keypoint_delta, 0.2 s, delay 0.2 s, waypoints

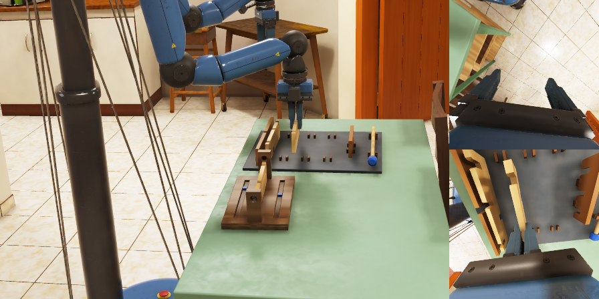R 164 608 1856, 0 100 0, 99 0 -16, 9. L 118 498 2441, 0 100 0, -25 0 97, 94. Base. Camera 705, -2 34 94, 100 6 0

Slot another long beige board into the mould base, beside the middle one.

R490455480508499499491499501 L500500500 B500500500
